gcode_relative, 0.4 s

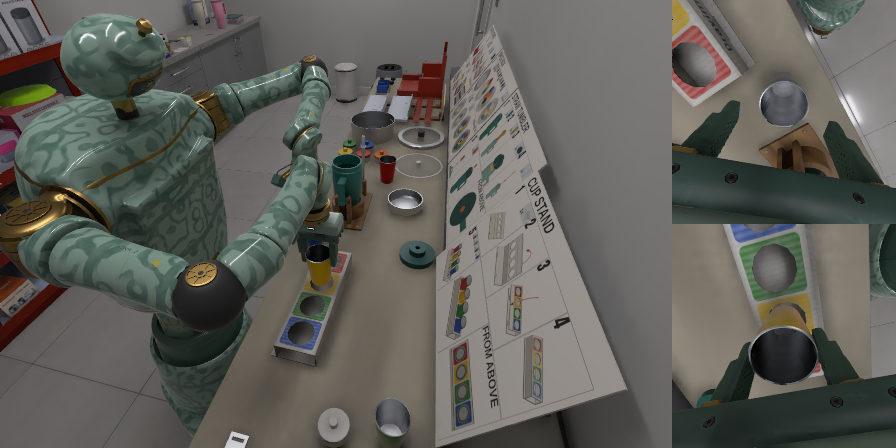R 444 1 137, 1 -1 -100, -100 4 -1, 57. L 370 177 130, 0 1 -100, -68 73 1, 88. Base. Camera 645 -520 698, -22 74 -64, 97 25 -5

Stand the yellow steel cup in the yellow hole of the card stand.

T1 G91 G1 X-0.4 Y3.1 Z-0.3 A0.0 B0.0 C0.0 S47.2
